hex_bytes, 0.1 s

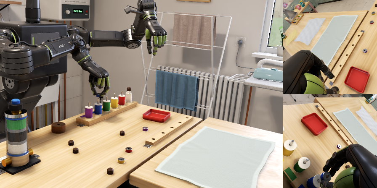R -154 362 1301, 0 100 0, 98 0 -20, 14, tips 16 31 125, 24 61 125, 6 60 126, -10 43 56, -22 41 51. L 60 194 1422, 0 100 0, -50 0 87, 8, tips 15 -30 125, 16 -64 126, 6 -43 74, -10 -40 66, -21 -39 59. Base. Camera 476, 2 26 96, 100 -6 0

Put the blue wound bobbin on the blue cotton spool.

7F07FD80D800800800FE6800800800800800800800800800800800800800800800800800800800800800E95800800800800800800800800800800800800800800800800800800
